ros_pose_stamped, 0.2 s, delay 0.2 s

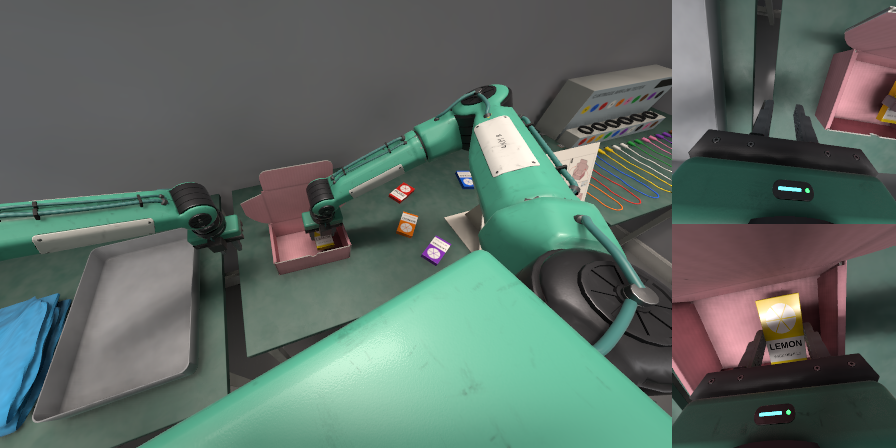R 537 -214 58, 17 -4 -98, -23 -97 0, 55. L 565 47 135, 16 -5 -99, -22 -98 1, 30. Base. Head -29 52. Camera 123 -37 682, 54 -30 -79, -48 -88 0
right_pose: {position: {x: 0.5372, y: -0.2144, z: 0.0579}, orientation: {x: 0.990, y: -0.114, z: 0.087, w: 0.008}}
right_gripper: {position: 0.0545}
left_pose: {position: {x: 0.5650, y: 0.0465, z: 0.1345}, orientation: {x: 0.990, y: -0.109, z: 0.084, w: 0.016}}
left_gripper: {position: 0.0304}
base: {forward: 0.0000, left: 0.0000, turn_left: 0.000}
head: {pan: -0.501, tilt: 0.900}

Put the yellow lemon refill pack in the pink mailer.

right_pose: {position: {x: 0.5391, y: -0.2153, z: 0.0208}, orientation: {x: 0.989, y: -0.114, z: 0.091, w: 0.009}}
right_gripper: {position: 0.0508}
left_pose: {position: {x: 0.5645, y: 0.0466, z: 0.1350}, orientation: {x: 0.990, y: -0.109, z: 0.084, w: 0.016}}
base: {forward: 0.0000, left: 0.0001, turn_left: 0.000}
